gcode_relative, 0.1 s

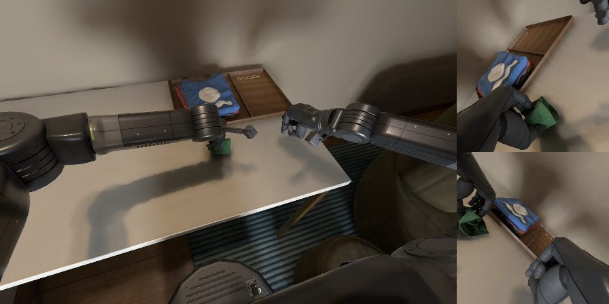R 458 -308 878, 26 7 -96, 93 25 27, 0, tips 21 44 81, 18 48 125, 6 44 74, -10 40 66, -22 39 60. L 494 -99 828, -1 1 -100, -91 42 1, 10, tips 16 -36 123, 21 -61 125, 4 -62 125, -13 -58 121, -27 -59 109. Base. Head -17 49. Camera 109 14 1326, 56 -22 -80, -30 -95 5

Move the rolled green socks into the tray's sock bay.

T2 G91 G1 X2.1 Y-0.9 Z0.8 A1.1 B2.4 C0.0 S0.0
